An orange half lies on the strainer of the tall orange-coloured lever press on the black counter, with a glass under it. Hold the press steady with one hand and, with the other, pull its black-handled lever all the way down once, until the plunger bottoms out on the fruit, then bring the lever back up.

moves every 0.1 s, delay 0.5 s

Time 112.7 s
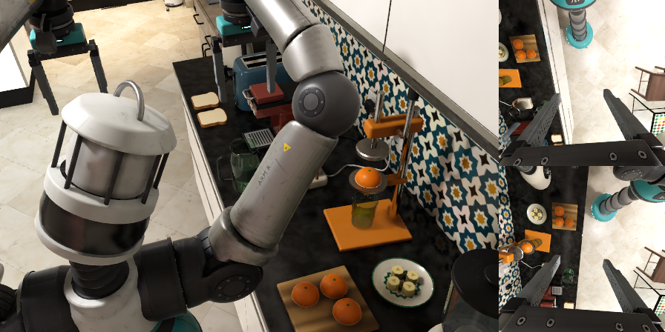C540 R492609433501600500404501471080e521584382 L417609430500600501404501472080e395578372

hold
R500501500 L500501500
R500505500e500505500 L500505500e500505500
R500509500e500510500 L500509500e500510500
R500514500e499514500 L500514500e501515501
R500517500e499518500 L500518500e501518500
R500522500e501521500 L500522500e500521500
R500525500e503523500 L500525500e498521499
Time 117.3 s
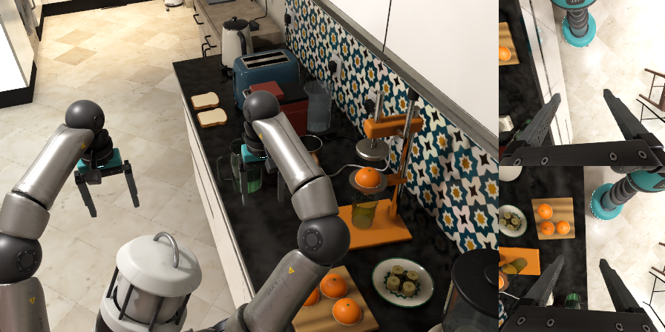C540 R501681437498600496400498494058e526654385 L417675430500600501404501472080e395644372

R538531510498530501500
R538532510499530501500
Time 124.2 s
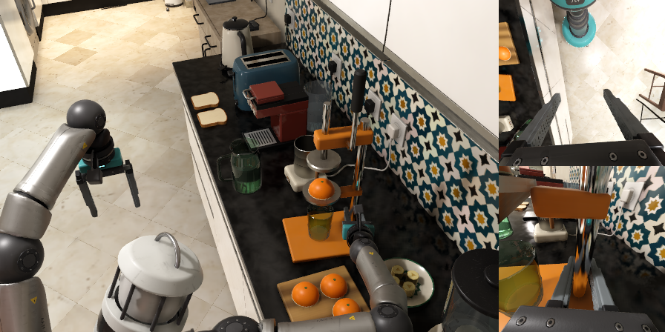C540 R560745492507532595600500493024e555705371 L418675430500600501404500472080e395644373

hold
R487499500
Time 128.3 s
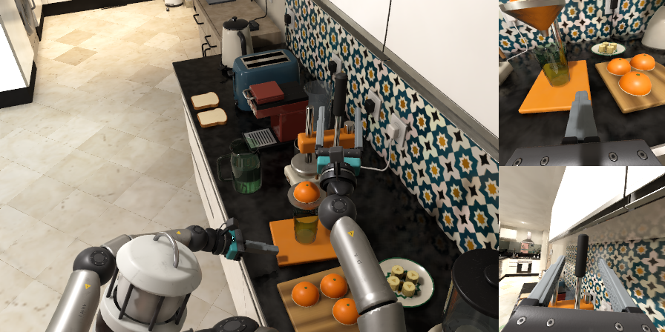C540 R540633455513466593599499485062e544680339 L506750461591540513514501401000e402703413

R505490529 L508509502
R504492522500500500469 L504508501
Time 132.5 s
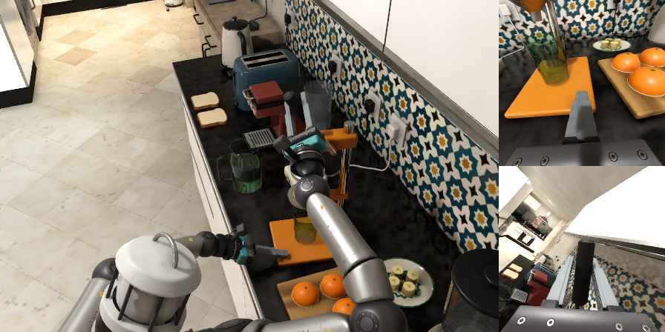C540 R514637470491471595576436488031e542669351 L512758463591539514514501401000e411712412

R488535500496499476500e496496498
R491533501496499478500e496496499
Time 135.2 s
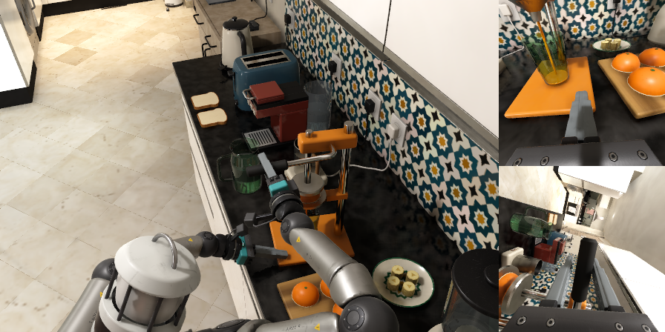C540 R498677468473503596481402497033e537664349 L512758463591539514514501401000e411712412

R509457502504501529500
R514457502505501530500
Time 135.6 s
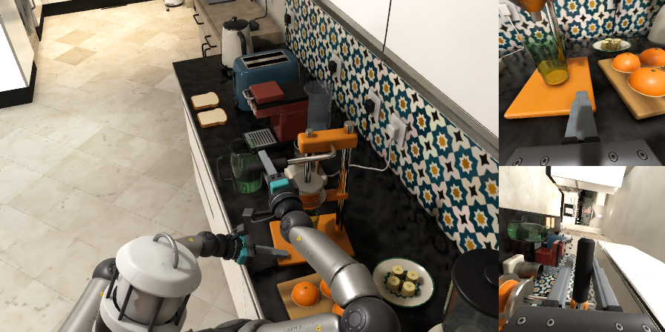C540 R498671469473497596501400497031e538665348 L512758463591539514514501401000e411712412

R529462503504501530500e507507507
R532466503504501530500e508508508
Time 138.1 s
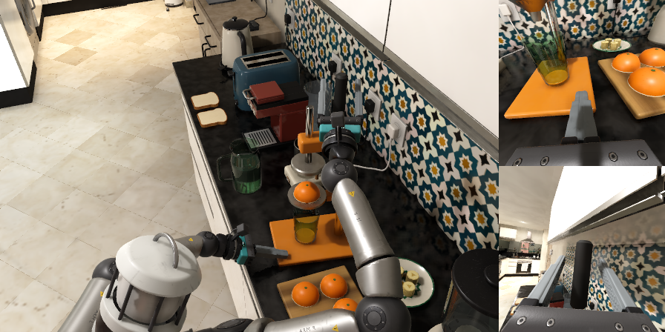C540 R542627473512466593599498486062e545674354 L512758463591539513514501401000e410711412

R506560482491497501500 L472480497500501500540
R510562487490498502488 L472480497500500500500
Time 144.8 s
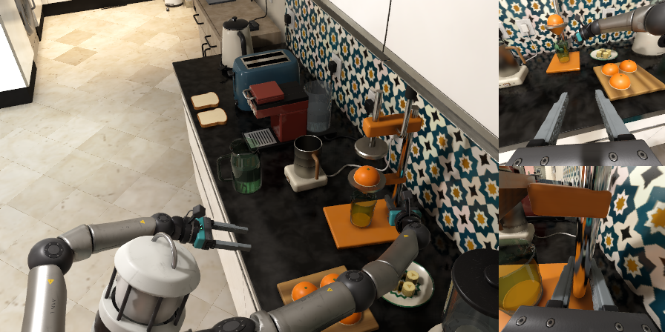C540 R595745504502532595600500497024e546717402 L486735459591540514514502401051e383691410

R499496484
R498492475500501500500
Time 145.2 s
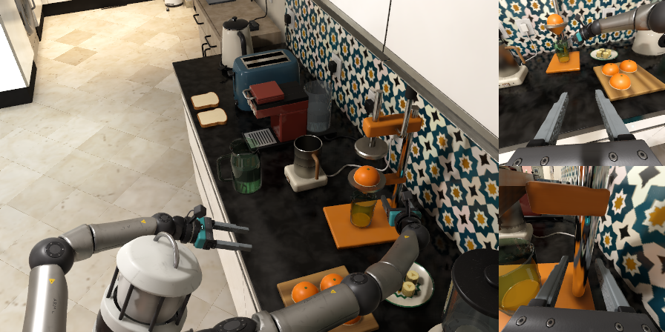C540 R595745504504532595600500496050e548715398 L487735459591540514514501401051e383691410

R492489466500504500500
R485491468500506500500
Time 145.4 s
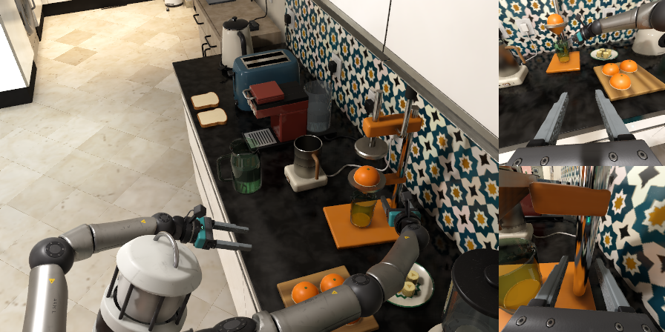C540 R595745502505532595600500495050e550712393 L487736459591540513514501401051e383691410

R477491472500507501500
R470492478500507501500
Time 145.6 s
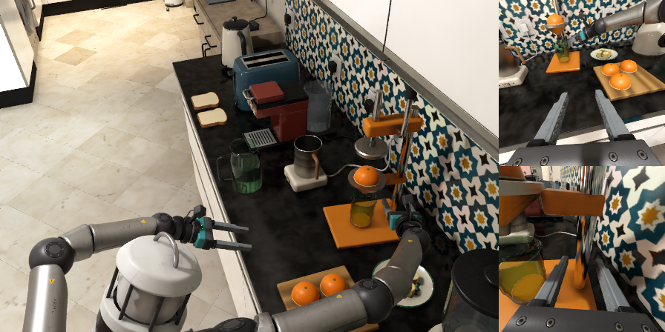C540 R595743496506532595600500494050e553706385 L487735459591540513514501401051e383691410

R466492483500506500500
R464491485500505500500
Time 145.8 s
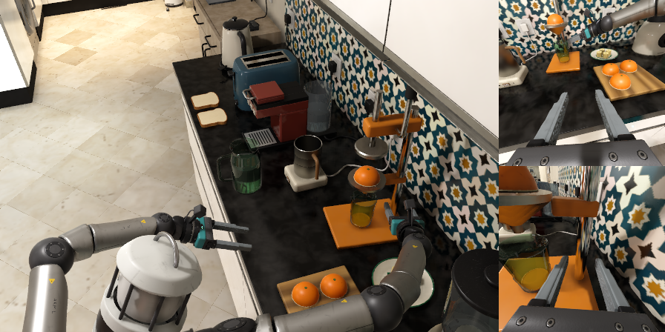C540 R594740489509532594600499491050e554700376 L487735459591540513514501401051e383691410

R465490485500505500500
R465490485500505500500
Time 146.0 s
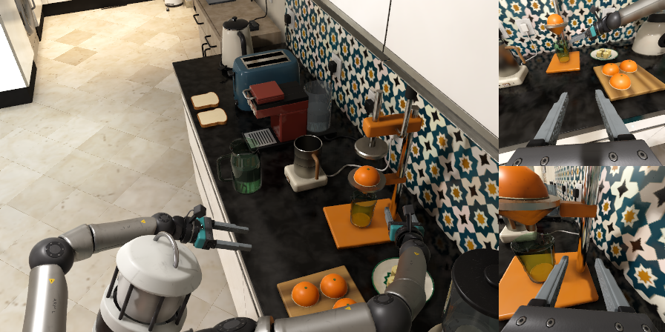C540 R591738482514531594599500486050e555698366 L487735459591540513514501401051e383691410

R466491486500505500500e496505482
R466491486500505500500e497507486 Le501497499
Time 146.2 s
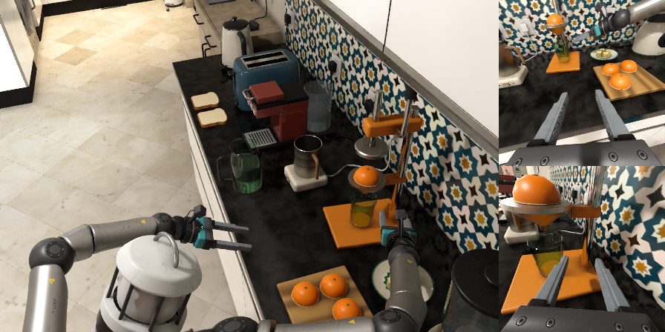C540 R585736477519531593598500480050e554698358 L487735459591540513514501401051e383691410

R466491485500505500500e497504490
R469491486500505500500e498502494
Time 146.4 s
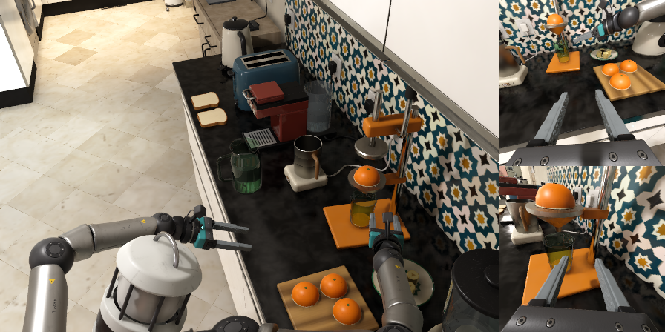C540 R577734473523531592597500476050e554699352 L487735459591540513514501401051e383691410

R472492488500505500500e500502495
R478494490500504500500e500501498
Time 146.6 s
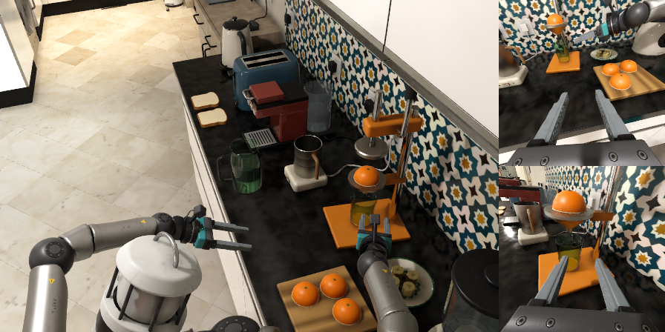C540 R570732470526531591596500472050e553700349 L487735459591540513514501401051e383691410

R484496492
R492498496499501500500
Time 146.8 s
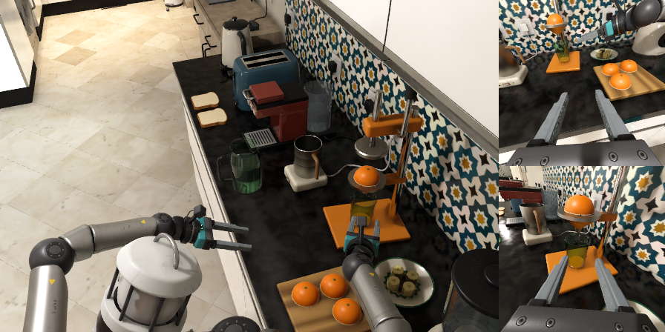C540 R563730466530531590595500468050e552701346 L487735459591540514514501401051e384690410

hold
R499500501
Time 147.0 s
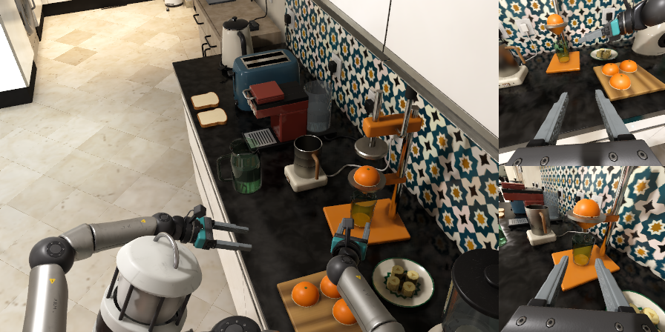C540 R556729463533531589594500465050e552702345 L487735459591540513514501401051e384690410

hold
hold
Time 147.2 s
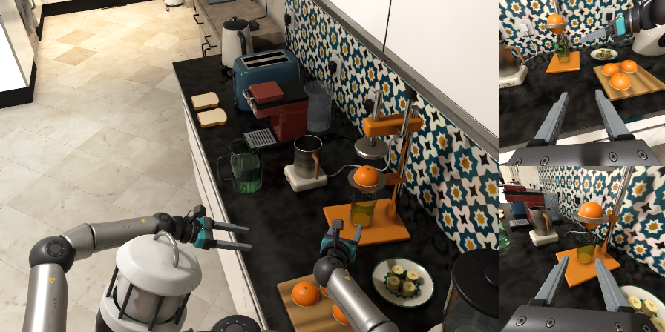C540 R552728461536531588593500462050e552702345 L487736459591540514514501401051e384690410

hold
hold
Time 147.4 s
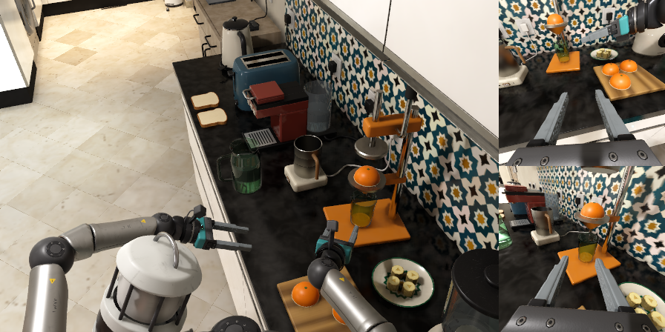C540 R551727460536532588592500462050e552701345 L487735459591540514514501401051e384690410

hold
hold
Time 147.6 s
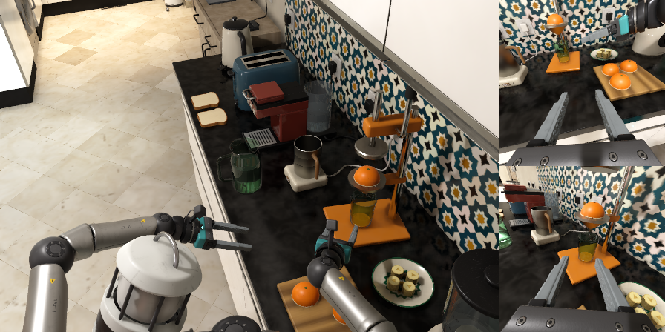C540 R551727460536532588592500462050e552701345 L487735459591540514514501401051e384690410

hold
hold
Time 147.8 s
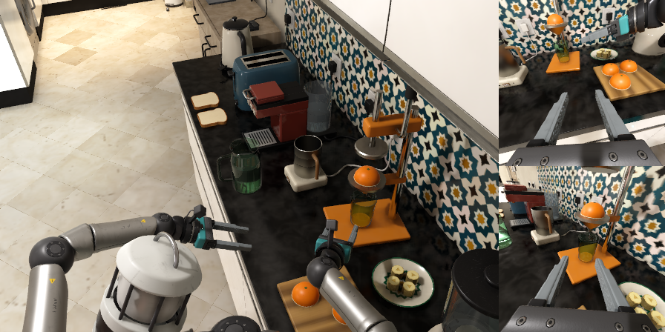C540 R551727460536532588592500462050e552701345 L487735459591540514514501401051e384690410

hold
hold
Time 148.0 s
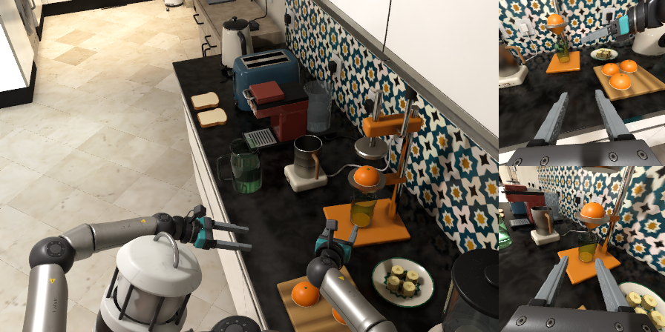C540 R551727460536532588592500462050e552701345 L487735459591540514514501401051e384690410

hold
hold
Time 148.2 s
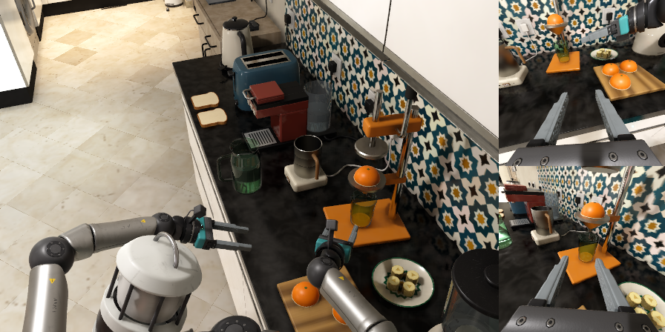C540 R551727460536532588592500462050e552701345 L487735459591540514514501401051e384690410

done
